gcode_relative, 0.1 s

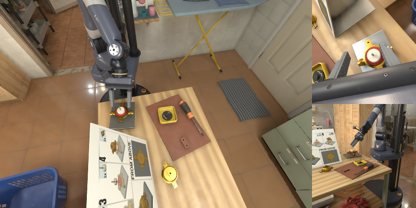R 449 185 976, 65 1 -76, -5 -100 -6, 65. Base. Camera 774 362 1507, -53 -3 -84, -7 100 0

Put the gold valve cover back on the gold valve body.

G91 G1 X10.9 Y21.3 Z0.2 A-0.7 B0.5 C2.2 S79.8
